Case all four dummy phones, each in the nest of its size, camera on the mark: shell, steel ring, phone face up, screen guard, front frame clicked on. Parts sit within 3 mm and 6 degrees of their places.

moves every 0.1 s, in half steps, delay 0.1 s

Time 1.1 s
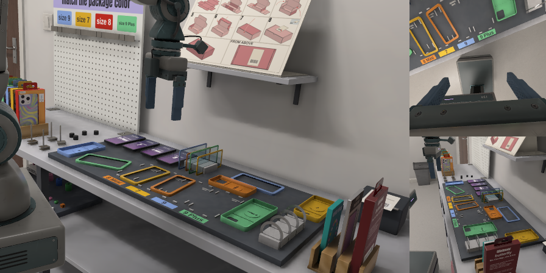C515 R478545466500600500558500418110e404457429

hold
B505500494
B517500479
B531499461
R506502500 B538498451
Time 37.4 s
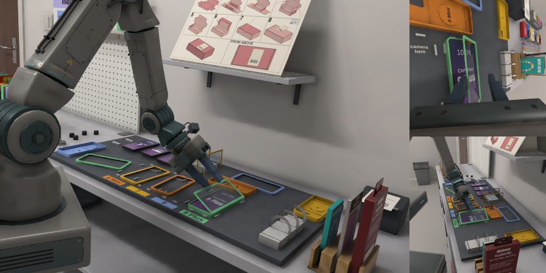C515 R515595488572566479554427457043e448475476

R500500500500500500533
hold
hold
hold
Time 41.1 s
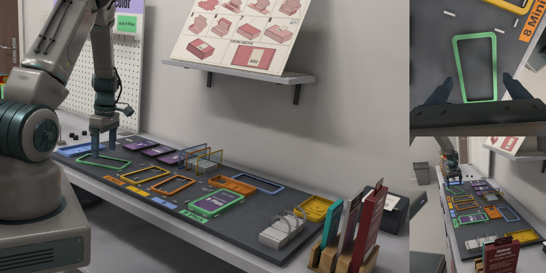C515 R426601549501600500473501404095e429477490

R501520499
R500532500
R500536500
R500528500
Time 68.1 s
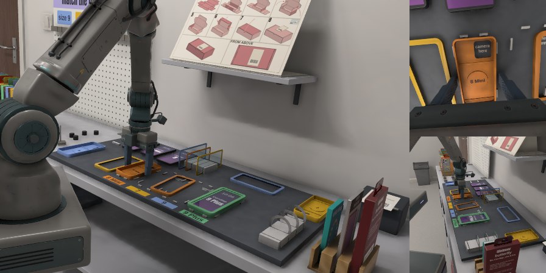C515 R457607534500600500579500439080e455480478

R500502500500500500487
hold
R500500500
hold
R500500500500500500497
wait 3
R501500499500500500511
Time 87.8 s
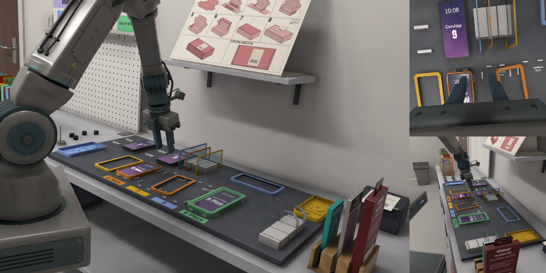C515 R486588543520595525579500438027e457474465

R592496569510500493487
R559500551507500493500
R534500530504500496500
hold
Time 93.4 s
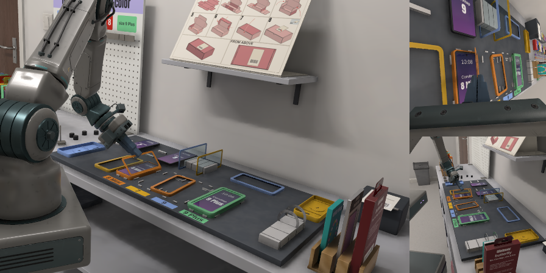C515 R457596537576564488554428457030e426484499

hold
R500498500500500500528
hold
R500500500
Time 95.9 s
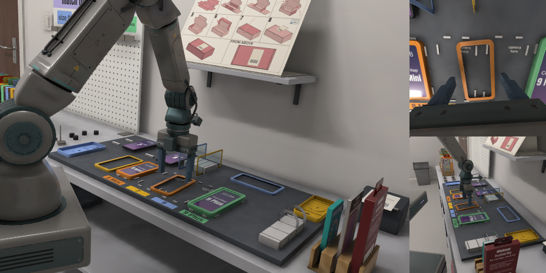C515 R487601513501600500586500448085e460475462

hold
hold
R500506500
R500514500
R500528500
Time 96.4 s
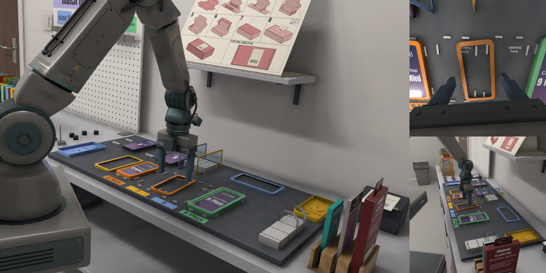C515 R486602513501600500586499448085e460476463

R500536500
R501532499
R500520500
hold
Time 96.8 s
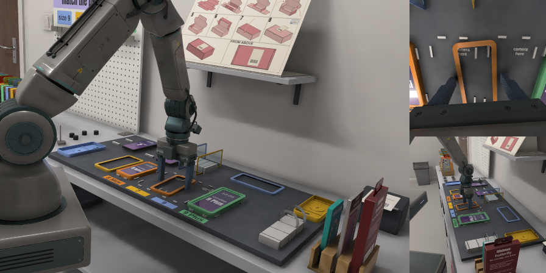C515 R487608513501600500586499448085e463478466

hold
R501500499
R501500499500500500486
hold
hold
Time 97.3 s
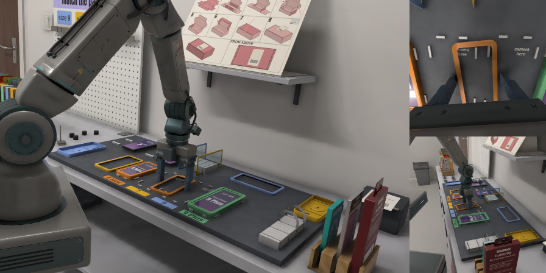C515 R487608513501600500586499448073e463479466

hold
hold
R500500500500500500497
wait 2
R499486501
R493472504
R476464519500502500500
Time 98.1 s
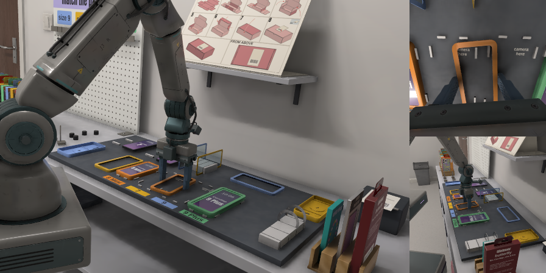C515 R486606513501600500586499448073e462477465

R451468536500506500500
R422478561500510500500
R402488575500512500500
R398494580500512500500
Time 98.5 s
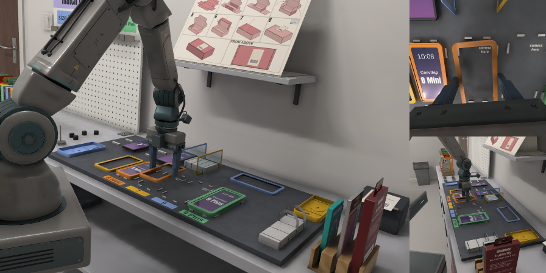C515 R473601524501600500582499443073e454475471

R408496572500512500500
R433498549
R464498529501506501500
R487498510
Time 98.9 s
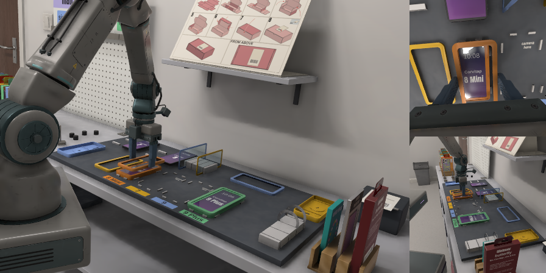C515 R458600535501600500579499438073e447476478

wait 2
R500500500
hold
R500502500
R500506500
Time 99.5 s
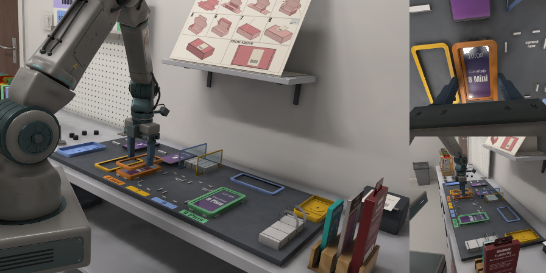C515 R458600535501600501578500438073e447476478

R500516500500500500490
R500526500
R501528499
R500520497
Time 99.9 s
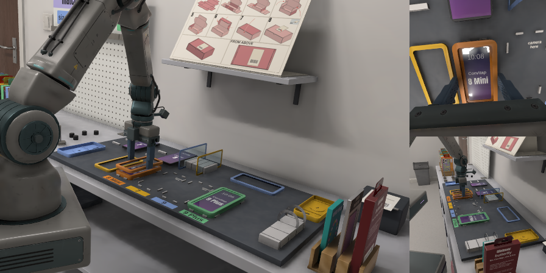C515 R458605535501600501578500438073e448478481

R499512499
R500510500
R500514500
R500524500
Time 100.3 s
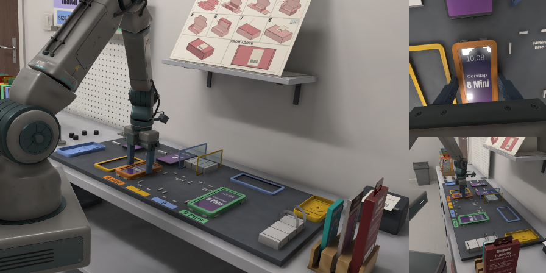C515 R458606535501600501578500438073e448478482

R500532500
R500534500
R500536500
hold
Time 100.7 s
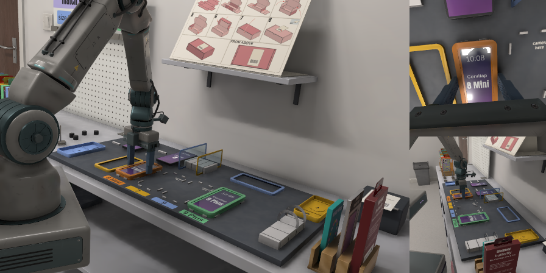C515 R458607535501600501578500438073e448479482

R500534500
R500528500
R500520500
R500508500
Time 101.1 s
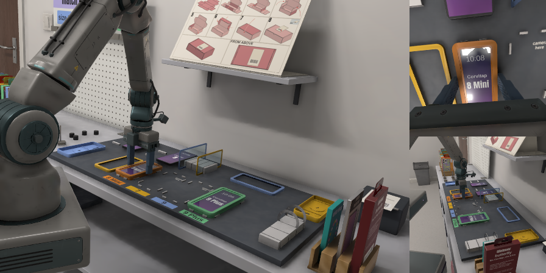C515 R458607535501600501578500438073e448479482

R500500500
R500496500
R500494500
R500494500
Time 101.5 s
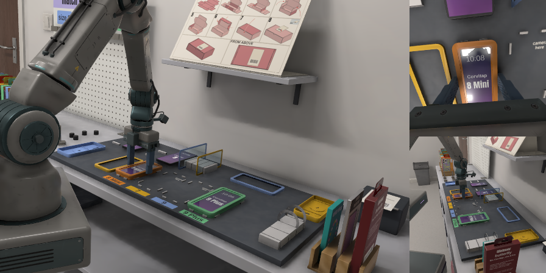C515 R458606535501600501578500438073e448478481

hold
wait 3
R500502500
R500504500
R500504500500500500510
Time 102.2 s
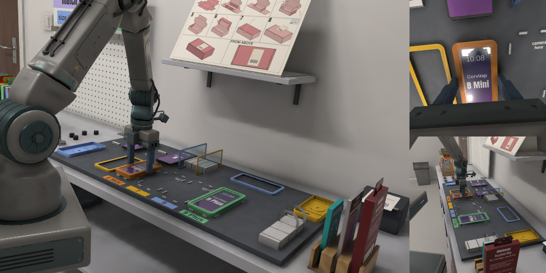C515 R458606535501600501578500438073e448478482

R500502500500500500508
hold
hold
hold
hold
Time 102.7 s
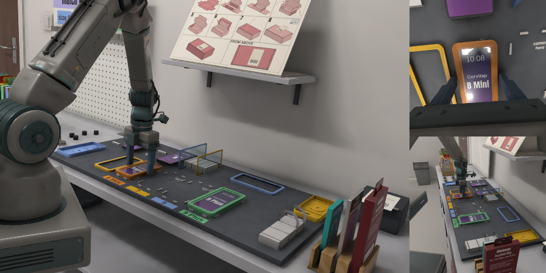C515 R458606535501600501578500438081e448479482

R499488499
R496476501
R480466512
R464468526
R434478545e475500517
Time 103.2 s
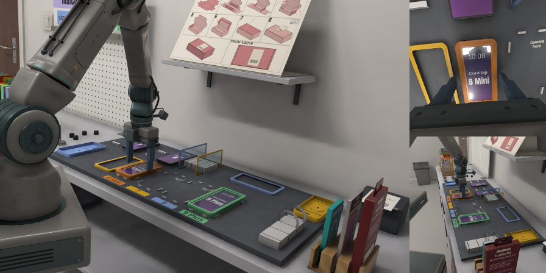C515 R456602537501600501578500438081e445476480

R413492561500500500506
R398500571
R394500575
R392498574500498500500
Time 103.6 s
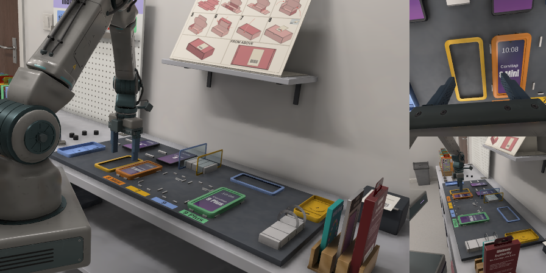C515 R438600549501600500578500438087e438479489

R394498573
R394500573
R395500571
R405500567
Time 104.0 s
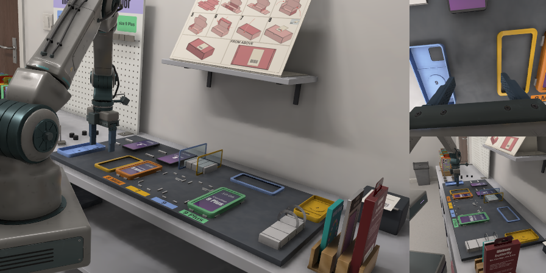C515 R417600564501600500579499439087e428485499

R418500557
R444500538
R469500520
R490498507
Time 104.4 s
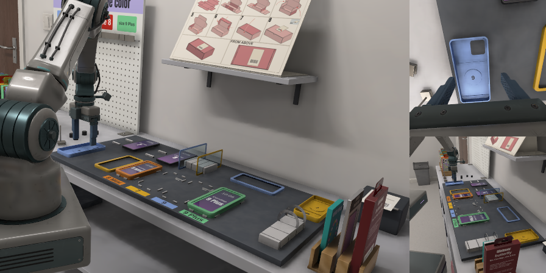C515 R402600574501600500579499439087e421490505

hold
R500500500
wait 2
R500506500
R500514500
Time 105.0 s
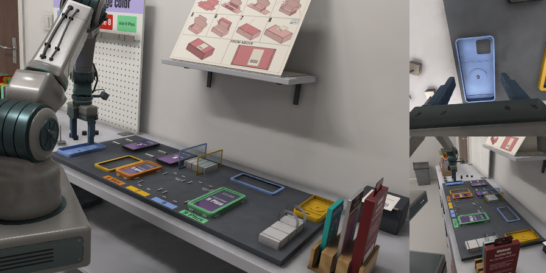C515 R401599575501600501579500439087e421491505

R500526500
R501536499
R501532499
R500522500
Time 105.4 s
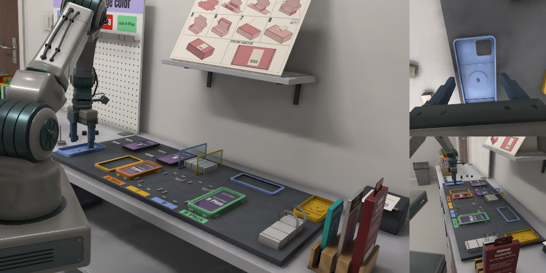C515 R401605575501600501579500438087e421493508

hold
hold
hold
R500500500500500500486
R500500500
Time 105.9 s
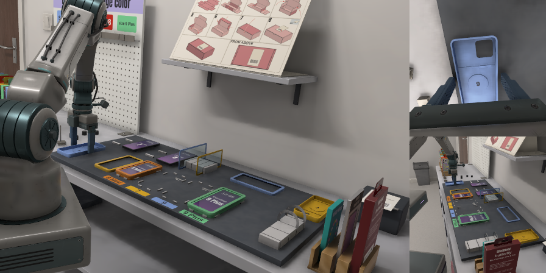C515 R401607575501600501579500438087e420494508

hold
hold
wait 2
R501486499
R506472494
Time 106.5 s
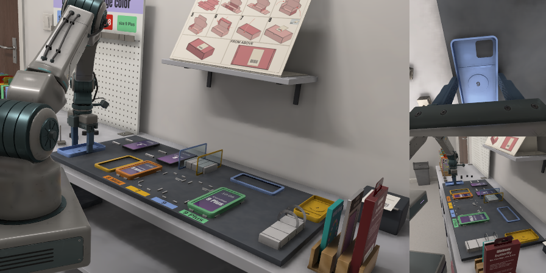C515 R401606575501600500579500439075e420494508

R524464481
R547470465
R578482445e549462455
R598492428
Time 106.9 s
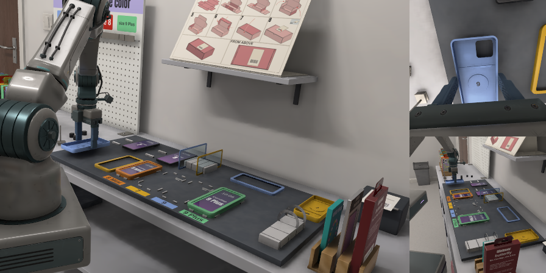C515 R412601567501600501579500438075e426487501

R612498419
R613498417
R613500417
R613500417
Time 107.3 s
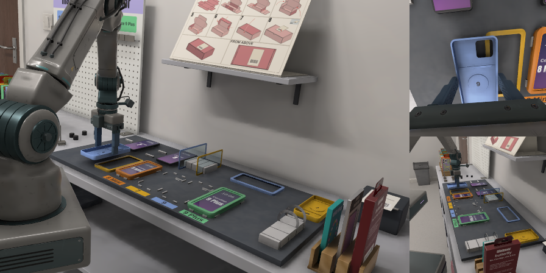C515 R432600552501600501579500439075e437480490

R612500416
R612500416
R612500419
R612500419
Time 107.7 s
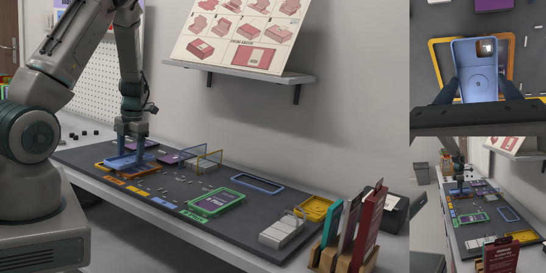C515 R455601535500600501579500439075e446475478

R613500417
R614500416
R613500417
R612500419
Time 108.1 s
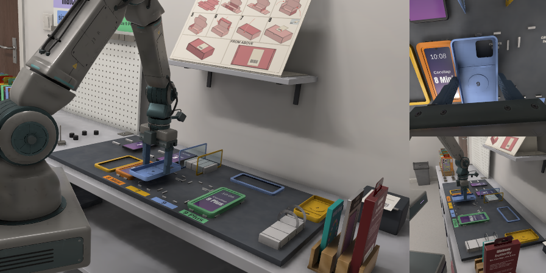C515 R478601519500600500579500439075e455474467

R605500423
R594500432e542508454
R564500454
R535500472
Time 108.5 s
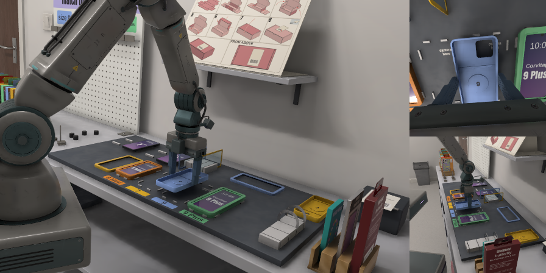C515 R496601505500600500579500438075e463475458

R514498491
hold
hold
hold
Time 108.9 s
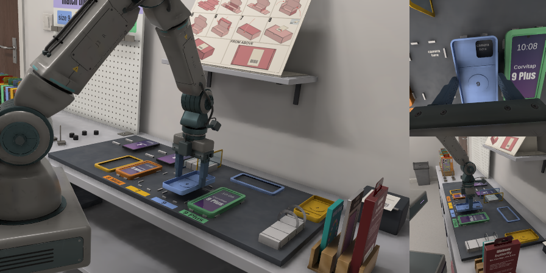C515 R498601504501600500579500438075e463475457

hold
hold
R500506500
R500512500
R500524500
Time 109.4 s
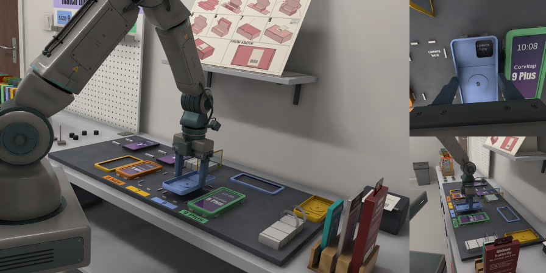C515 R498601504501600500579499438075e464476458

R499530499
R499528499
R500518500
hold
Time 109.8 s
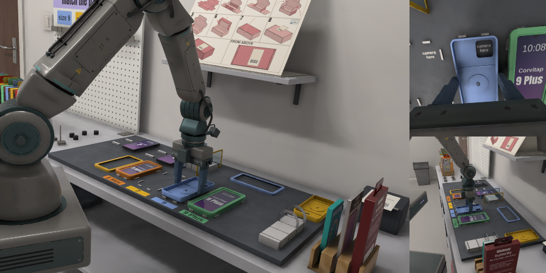C515 R498607504501600500579499439075e466478460

R500502500500500500508
hold
hold
hold
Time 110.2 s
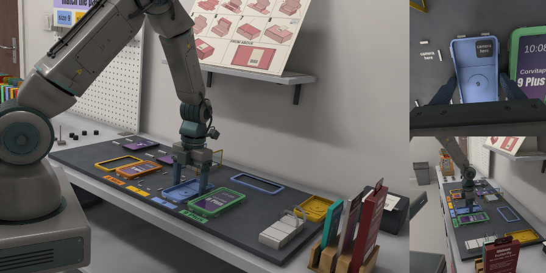C515 R498607504501600500579499439083e466479460

R500486500
R504470496501500499500
R521444484507500496500
R540430467511500491500
R567432445520500486500
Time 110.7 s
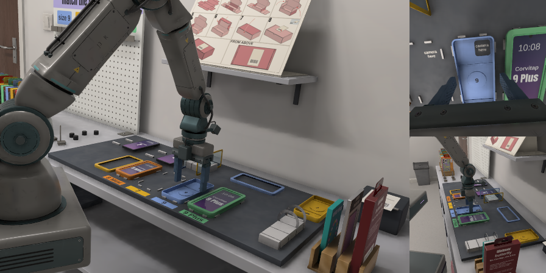C515 R500600502503600503579500439083e462473453

R586446428524500481493
R602458415526500478500
R609464410529500478494
R613480406529500478500
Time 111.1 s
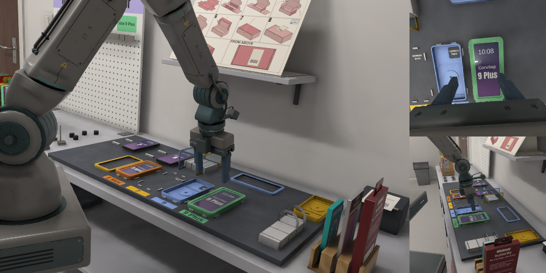C515 R518589487516597519579499439072e460470435

R617498402528500477494
R617518405529500475500
R609528410529500475500
R598532419528502480500
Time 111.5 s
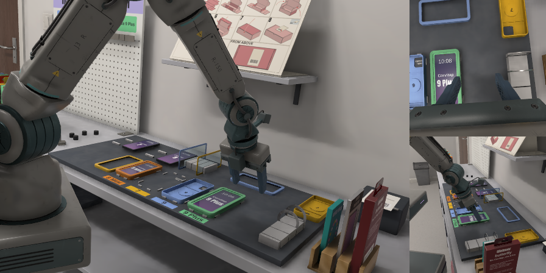C515 R541589469530588538579499439066e470480408

R584528431524500481500
R557520452517500486500
R533510471508500491500
R511504491
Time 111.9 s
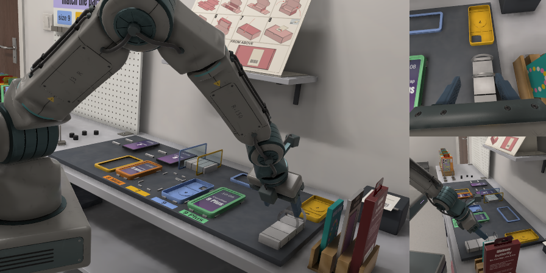C515 R556595455539577550579499439066e475495389

R503500500501500499500
hold
R500500500
hold
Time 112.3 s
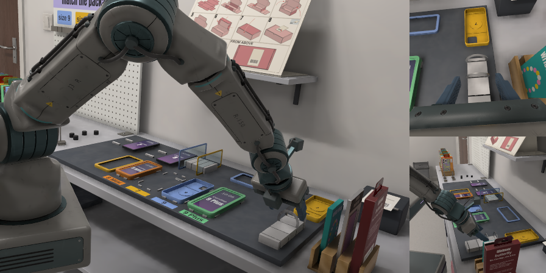C515 R556595455540577550579499439066e475495388

R500504500
R499506501
R501514504
R504524507
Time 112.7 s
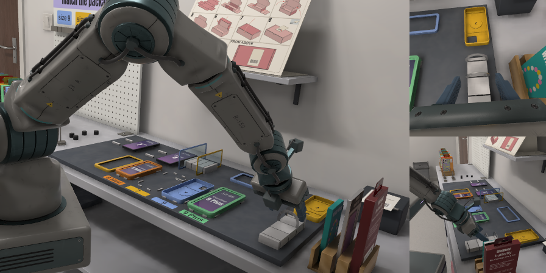C515 R556596456540577550579499439066e475496389

R506534508
R506536508
R504530504
R504518504
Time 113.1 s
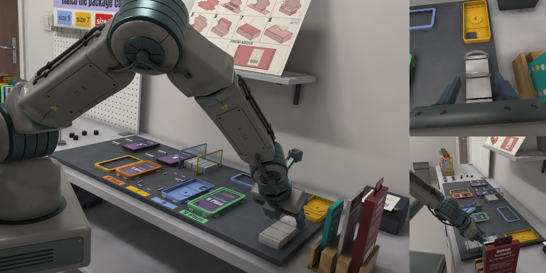C515 R557603457540577550579499439066e480500389

R501510501
hold
hold
R500500500500500500486
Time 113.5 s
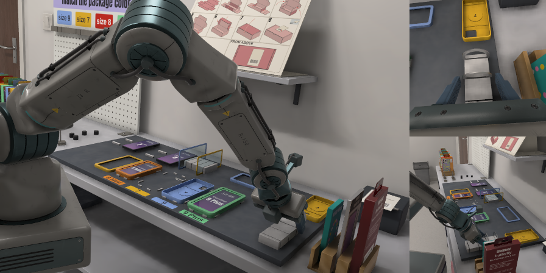C515 R558604457540577550579499439066e480501389

hold
hold
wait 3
R499486501
R496472501499502501500
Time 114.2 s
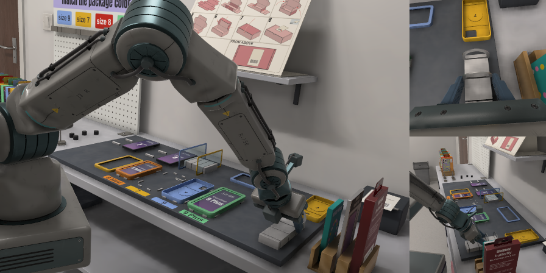C515 R558604457540577550579499439054e480501389

R485462510492512509500
R471464522483520514500
R454476536476530522500e476402649
R446490539474536527500e475418667
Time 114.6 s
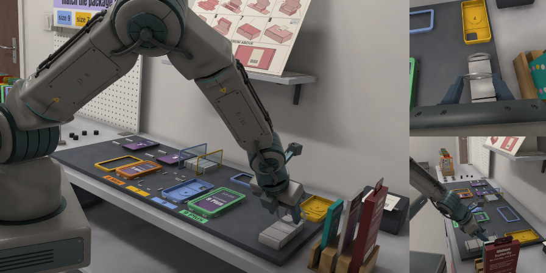C515 R552597461538584538571500429054e476486407

R441500543474544533500e475440670
R433502549472548540500e475462659
R426504551473552546500e480482636
R425504552475554549500e493502608
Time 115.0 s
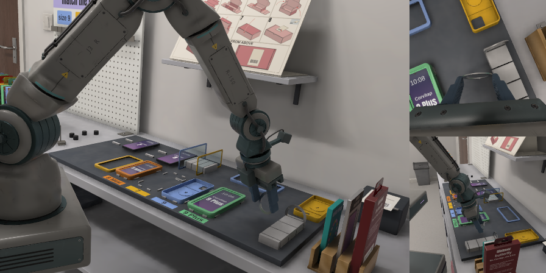C515 R541597469525596515549501413054e471477438

R425504552481554551500
R425506552485554553500
R425508552491552555500
R425508555497552555500
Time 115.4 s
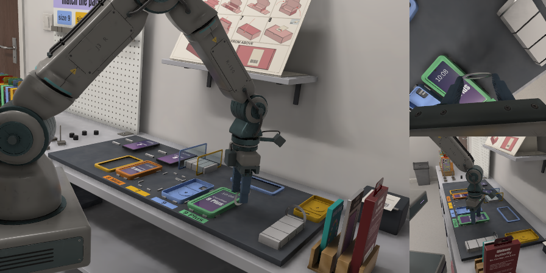C515 R526598480493600499513500401054e473481450

R426506554502552555500
R425506552507552554500
R425506552512552554500
R425506552518554551500
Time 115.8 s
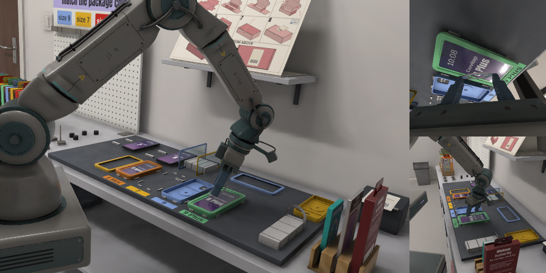C515 R509599492455588513472500404054e480488451

R429504551521552548500
R434504545523548542500
R450504535522536532500
R468504522514524520500
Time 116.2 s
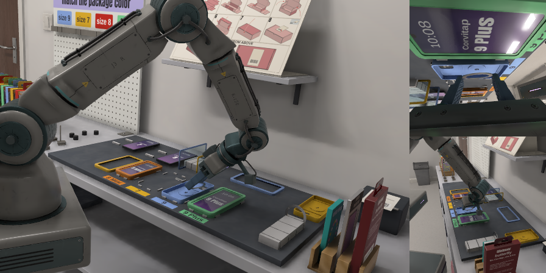C515 R497600500441571539445500417054e486492444

R485502510507512510500
hold
hold
R500500500
